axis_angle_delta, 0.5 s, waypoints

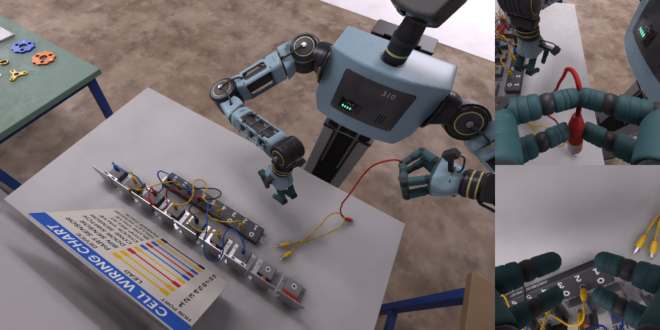R 390 -121 155, 0 0 -100, 43 90 0, 25, tips 19 -21 109, 19 21 109, -19 21 109, -19 -21 109. L 300 130 401, -17 -83 -54, -98 12 13, 0, tips 19 6 107, 19 -5 106, -19 -13 107, -19 11 108. Base. Camera 806 -30 930, -49 -24 -84, -52 85 6

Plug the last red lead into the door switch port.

right position: 0.0 0.0 0.0; thumb: 0.0 -0.1 0.0; index: 0.0 0.0 0.0; middle: 0.0 0.0 0.0; ring: 0.0 -0.1 0.0
left position: -1.3 -0.4 6.9; rotation: -0.79 -0.53 -0.31 10.6; gripper: 0.1; thumb: 0.0 -0.8 -0.7; index: 0.0 1.3 -1.0; middle: 0.0 1.5 -1.1; ring: 0.0 -1.5 -1.1
base: 0.0 0.0 0.0
